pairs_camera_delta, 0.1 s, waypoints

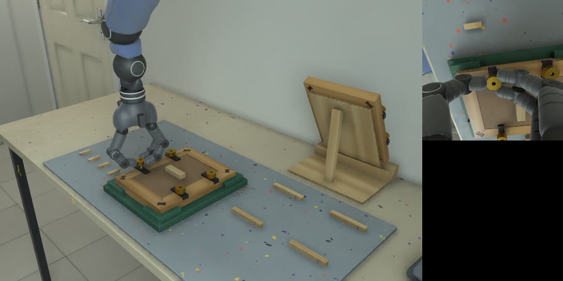R -186 60 1114, 2 90 44, 85 -25 47, 14, tips 0 -20 159, 15 16 159, -15 17 160. Base. Camera 614, -1 -90 -44

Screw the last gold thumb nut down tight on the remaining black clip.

position x=+0 y=+6 z=+3 rotation rx=+0.0 ry=+0.0 rz=+0.1 grip=-14 thumb thumb_x=+0 thumb_y=+3 thumb_z=-1 index index_x=+0 index_y=-3 index_z=-1 middle middle_x=+0 middle_y=-3 middle_z=-2 | base forward=+0 left=+0 turn_left=+0.0
